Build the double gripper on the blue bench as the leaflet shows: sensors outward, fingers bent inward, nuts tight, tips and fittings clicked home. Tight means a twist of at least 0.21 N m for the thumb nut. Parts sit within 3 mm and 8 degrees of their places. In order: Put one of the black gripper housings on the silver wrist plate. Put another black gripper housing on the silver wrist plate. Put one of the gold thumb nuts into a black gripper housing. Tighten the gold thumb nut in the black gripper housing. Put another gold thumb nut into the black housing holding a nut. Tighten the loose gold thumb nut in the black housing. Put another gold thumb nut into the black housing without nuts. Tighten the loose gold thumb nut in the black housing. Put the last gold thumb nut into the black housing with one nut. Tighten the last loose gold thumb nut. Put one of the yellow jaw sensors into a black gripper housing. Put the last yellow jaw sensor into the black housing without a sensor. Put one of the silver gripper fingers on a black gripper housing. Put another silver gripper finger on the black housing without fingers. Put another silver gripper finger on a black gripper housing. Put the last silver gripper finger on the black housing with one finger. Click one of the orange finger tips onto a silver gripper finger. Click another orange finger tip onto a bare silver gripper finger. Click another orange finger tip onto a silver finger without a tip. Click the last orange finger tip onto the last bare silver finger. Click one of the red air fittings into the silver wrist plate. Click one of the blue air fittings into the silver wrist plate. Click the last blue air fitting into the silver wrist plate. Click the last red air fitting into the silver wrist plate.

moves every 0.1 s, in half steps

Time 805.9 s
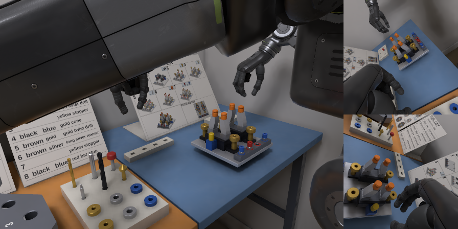C521 R563563460497600500400497494022t515528624i524565625m507566625r490540566l478539560e648536421 L476544381499600500427499432014t515474624i515433626m506457574r490460566l479461559e450514293

R474564625500572497500
R475572620502568499500
R477580613502566499500
R479584609503562497500
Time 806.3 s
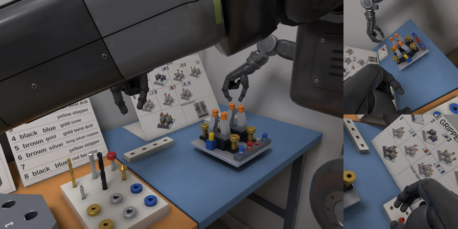C521 R558574481499600499406499534022t515528624i524565625m507566625r490540566l478539560e636538423 L476544381499600500427499432014t515474624i515433626m506457574r490460566l479461559e450514293

R482578591503552497500
R487566568502540499500
R494552539502524499500
R500536516
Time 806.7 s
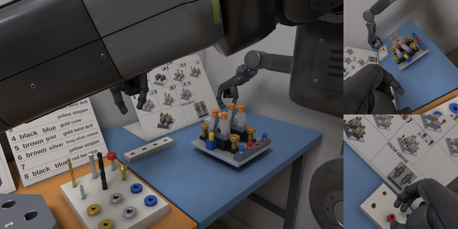C521 R555588498499600498422500563022t515528624i524565625m507566625r490540566l478539560e623538424 L476544381499600500427499432014t515474624i515433626m506457574r490460566l479461559e450514293

R501522502
R503510497
R502504499
hold
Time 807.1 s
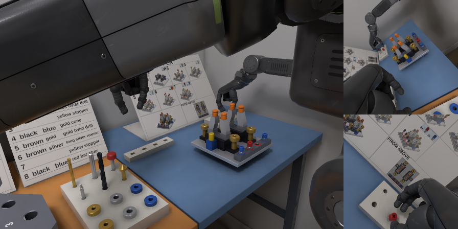C521 R555592499500600500424500565022t515528624i524565625m507566625r490540566l478539560e622538424 L476544381499600500427499432014t515474624i515433626m506457574r490460566l479461559e450514293

hold
R502506499
R503512500
R503520500
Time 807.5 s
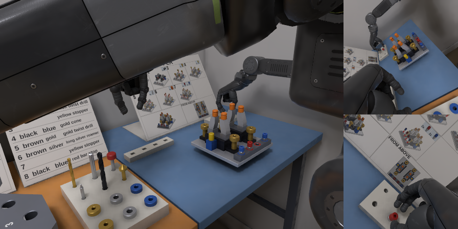C521 R555594499500600500423500564022t515528624i524565625m507566625r490540566l478539560e622539424 L476544381499600500427499432014t515474624i515433626m506457574r490460566l479461559e450514293

R503520500
R502518499
R502512499
hold
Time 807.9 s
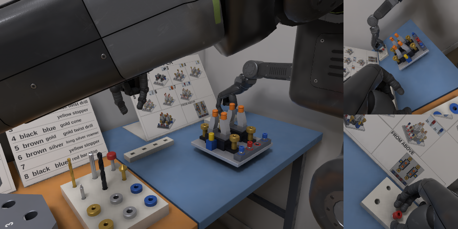C521 R554597499500600500423500564022t515528624i524565625m507566625r490540566l478539560e620539423 L476544381499600500427499432014t515474624i515433626m506457574r490460566l479461559e450514293

hold
R502498499
Rt500504500i500496500m500495500
hold
Rt500504500i500496500m500495500
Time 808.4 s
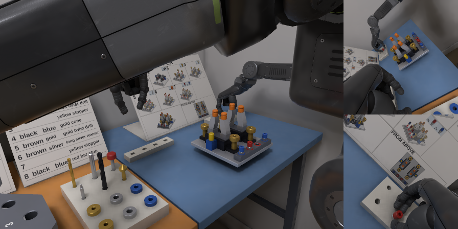C521 R554598499500600500424500564016t515531624i524563625m507562625r490540566l478539560e620539423 L476544381499600500427499432014t515474624i515433626m506457574r490460566l479461559e450514293

Rt500504500i500496500m500495500
Ri500496500m500495500
Rt500504500i500496500m500494500
Rt500499500i500496500m500500499
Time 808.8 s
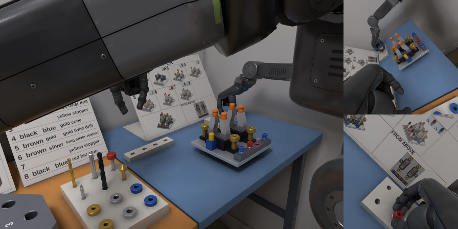C521 R554598499500600500424500564010t515533625i524558625m507558626r490540566l478539560e620539423 L476544381499600500427499432014t515474624i515433626m506457574r490460566l479461559e450514293

Ri500496500
Ri499495500
Rt500507498i499499499m499496499
Rt501513496i499498498m499493498r500500497l501500498
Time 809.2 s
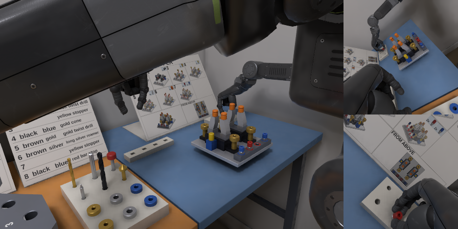C521 R554597499500600500424500564009t515532624i524555626m506558625r490540566l478539560e620539423 L476544381499600500427499432014t515474624i515433626m506457574r490460566l479461559e450514293

R504496499t501511498m500495499
R503476497t501511497i499496498m500495498r500500497l501500497
R502450496t501511497i498494498m500493497r500500497
R503426482t501512496l501500498
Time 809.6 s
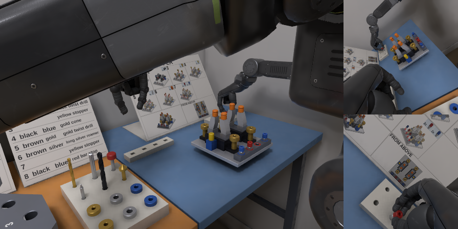C521 R554594499500600500424500564007t515535624i524556625m506557625r490540562l479539557e622539424 L476544381499600500427499432014t515474624i515433626m506457574r490460566l479461559e450514293

R506412464502496499500r500500497l501500498
R508406434500492500500l500500498
R508404413500488500500t501514495i499493497m499492496r500501497l500500498
R511412395498486501500t501515495i499492497m499491496l500500498
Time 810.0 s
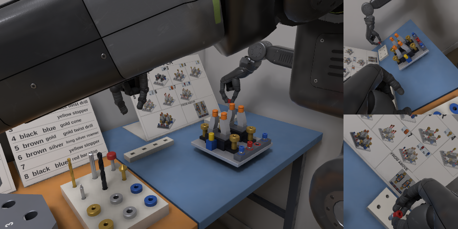C521 R555576488500600501421500561006t515535624i523556625m506557625r490540559l479540554e632540422 L476544381500600500427500432014t515474624i515433626m506457574r490460566l479461559e450514293

R512416386500486500500t501517494i499491497m499490495r500501497l500501498
R512428380497486500500r500501498l500501498
R513434378497484500500i498492497
R512444370497482500500r500501499l500501499
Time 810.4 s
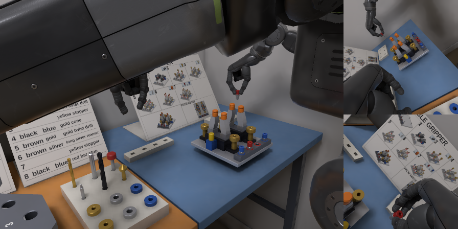C521 R557563468500600501416499555005t515535624i524555625m505556625r490541557l478541552e643541419 L476544381500600500427499432014t515474624i515433626m506457574r490460566l479461559e450514293

R512456370497482500500
R512474365499482498500
R512492365499484498500
R512524370497484500500
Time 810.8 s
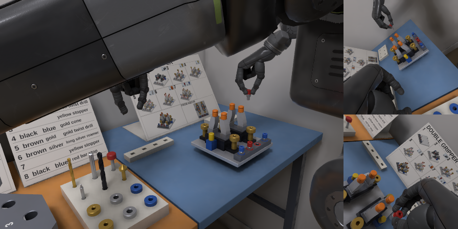C521 R560556440500600502410499543006t515535624i524555625m505556625r490542556l478541551e650543415 L476544381500600500427500432014t515474624i515433626m506457574r490460566l479461559e450514293

R512554383497484500500
R508588410497488500500
R507602440497492500500
R506596469t500511496i499495498m500493497r499501499
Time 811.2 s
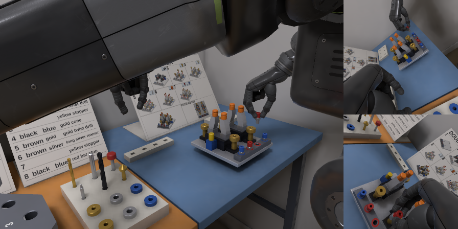C521 R561571421500600500407500536006t515535624i524555625m505556625r490542556l478541551e657549404 L476544381499600500427500432014t515474624i515433626m506457574r490460566l479461559e450514293

R504574489500498500500t500512496
R502550499t500511496
R500532500
R501516502
